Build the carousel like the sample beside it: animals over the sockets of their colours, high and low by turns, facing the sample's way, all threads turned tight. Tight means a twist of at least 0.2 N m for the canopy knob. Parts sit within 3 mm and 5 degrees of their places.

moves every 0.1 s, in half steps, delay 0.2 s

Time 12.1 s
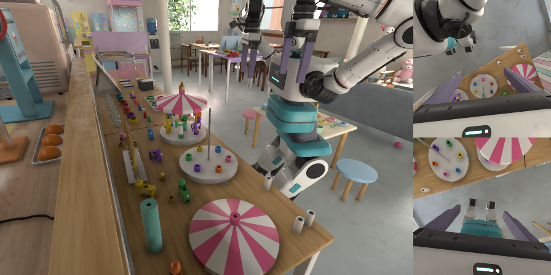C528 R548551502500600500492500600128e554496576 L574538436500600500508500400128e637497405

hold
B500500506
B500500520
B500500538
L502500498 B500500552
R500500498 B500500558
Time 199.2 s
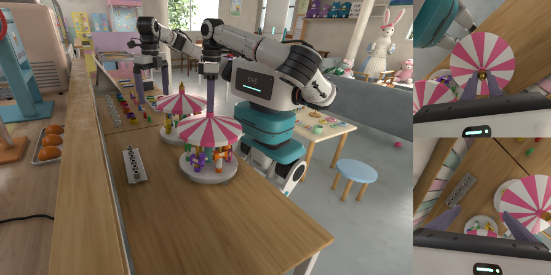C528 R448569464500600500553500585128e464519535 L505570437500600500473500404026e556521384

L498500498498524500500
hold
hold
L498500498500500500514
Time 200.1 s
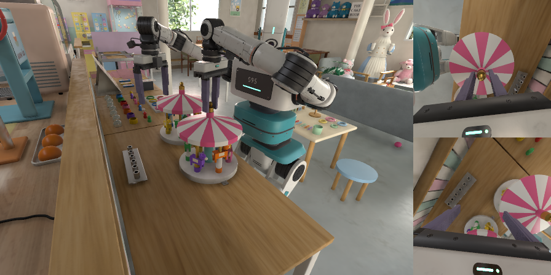C528 R448570464500600500553500585128e464519535 L505570437500600500435500424040e555524384

L500500500500408500500
L500500500500390500500
L500500500500386500500
L500500500500384500500e517468507
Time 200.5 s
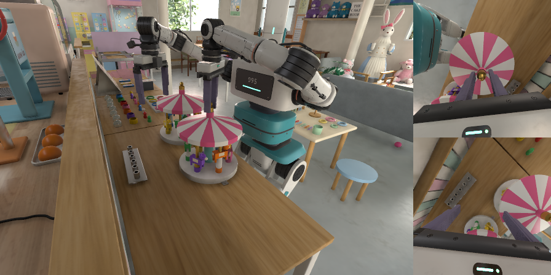C528 R448570464500600500553500585128e464519535 L505570437500600500476500403040e557519385

L500500500500384500500
L500500500500384500500
L500500500500384500500e516468511
L500500500500384500500
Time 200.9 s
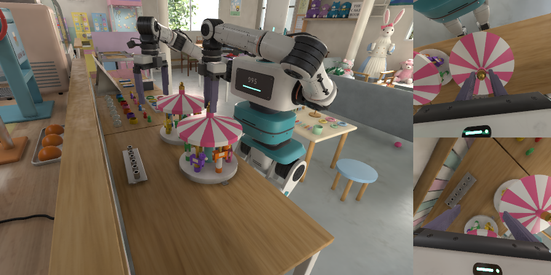C528 R448569464500600500553500585128e464519535 L505570437500600500558500419040e560513387

L502500502500384500500
L500500502502384500500e519468517
L500500500502384502500
L500498500500384502500
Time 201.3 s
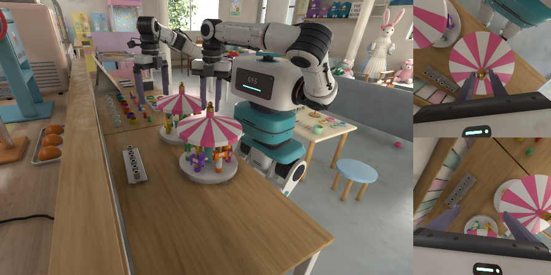C528 R448570464500600500553500585128e464519535 L505570437500600500600500492040e564506390

L500498500500386500500e516466525
L498500500500386500500
L500500500500384500500
L502500500500384500500e519466532
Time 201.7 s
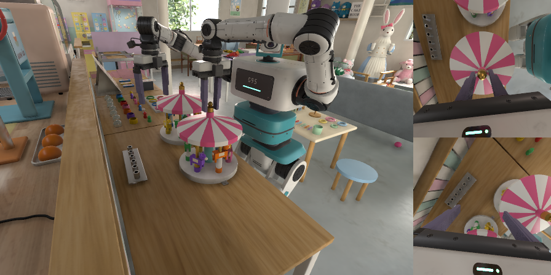C528 R448569464500600500553500585128e464519535 L505570437500600500570500571040e567499395

L500500500500384500500
L500500500500384500500
L500500500500386500500e519468544
L500500500500386500500e516472539
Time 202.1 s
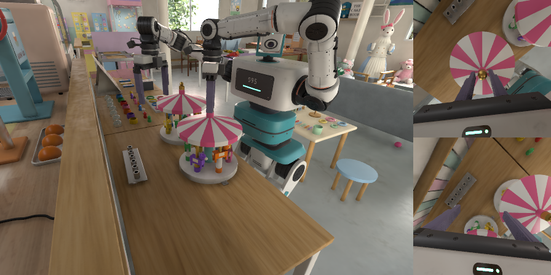C528 R448569464500600500553500585128e464519535 L505570437500600500491500600040e571492402

L500498500500384502500e509486522
L500500500500384500500e503494509
L500500500500384500500e501498504
L500500500500384500500e500500502
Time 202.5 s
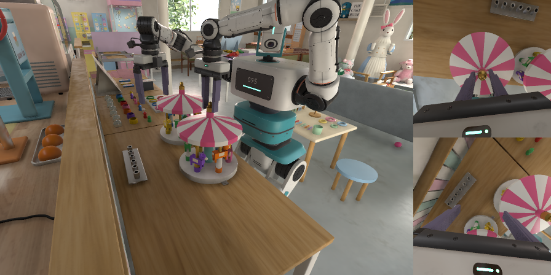C528 R448570464500600500553500585128e464519535 L505570437500600500418500557040e573488408

L500500500500386500500e500500500
L500500500500386500500
L500500500500384500500
L500500500500384500500
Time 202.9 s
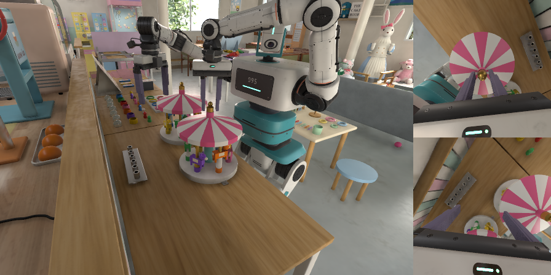C528 R448569464500600500553500585128e464519535 L505570437500600500403500475040e574487410

L500500500500392500460
L500500500500432500500
hold
hold
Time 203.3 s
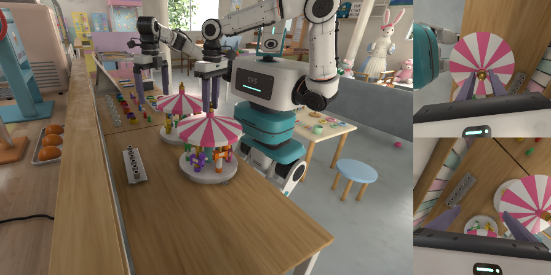C528 R448569464500600500553500585128e464519535 L505570437500600500451499413040e576483420

hold
L498500498500500500500
L498500498500508500500
L500500498500550500500
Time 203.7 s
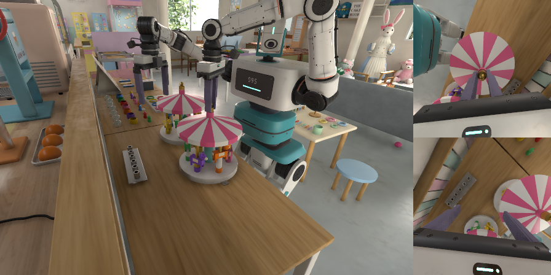C528 R448569464500600500553500585128e464519535 L505570437500600500454500411026e576483420

L500500498500594500500
L500500498500616500500
L500500500500620500500
L500500500500620500500
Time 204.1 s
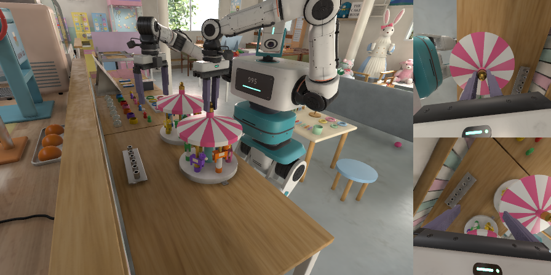C528 R448570464500600500553500585128e464519535 L505570437500600500413500451026e574486411

L500500500500618500500
L500500500500618500500
L500500500500620500500
L502500498500620498500e483532467
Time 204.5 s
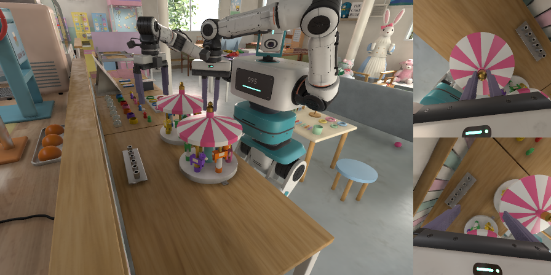C528 R448569464500600500553500585128e464519535 L505570437499600500407500537026e570493400

L502500498500620498500
L502500498500620498500
L502500498500618500500
L502500498500618500500e484532477
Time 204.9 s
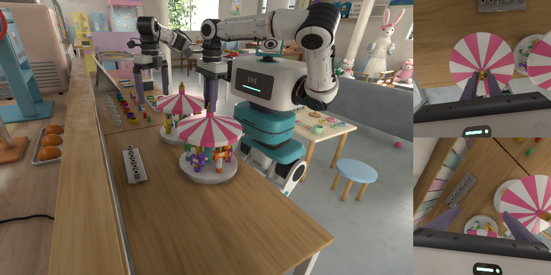C528 R448570464500600500553500585128e464519535 L505570437500600500472500596026e566501393

L502500498500620500500
L503500496498620500500
L503500496498620500500
L503500496498620500500e486528487
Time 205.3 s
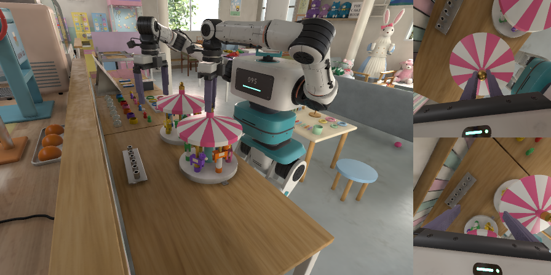C528 R448569464500600500553500585128e464519535 L505570437499600500557500582026e562509388

L503500496498618500500
L501500496498618500500
L501500496498620500500
L501500496498620500500e487526494
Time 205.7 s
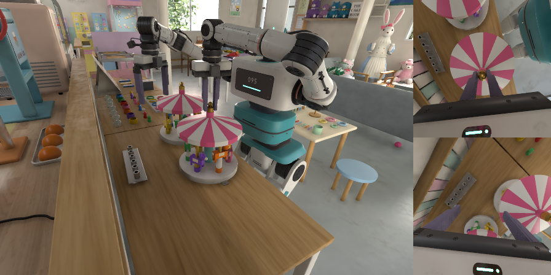C528 R448569464500600500553500585128e464519535 L505570438500600501600500507026e559516386

L501500496498620500500
L501500496498620500500e498504500
L499500496498620500500e500500500
L499500496498620500500e504494501
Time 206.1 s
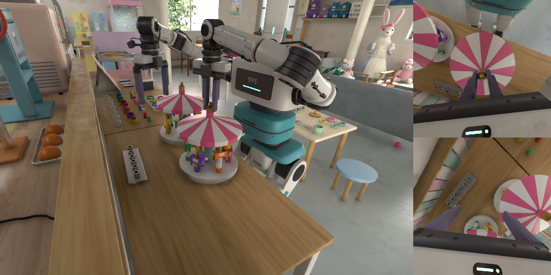C528 R448570464500600500553500585128e464519535 L505570437500600500567500426026e556520385

L499500496500610502500
L499500496500568502500
L499500496500526500500
hold
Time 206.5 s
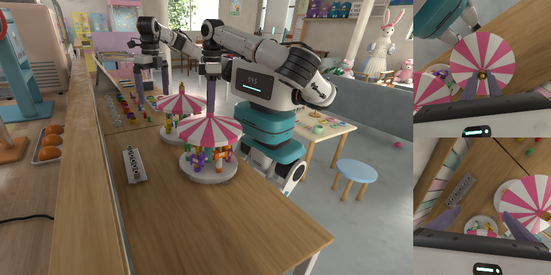C528 R448569464500600500553500585128e464519535 L505571437500600501500501400026e556522384

hold
L498500498498538502500e500500500
L498500498498570502500
L501500496498554500500
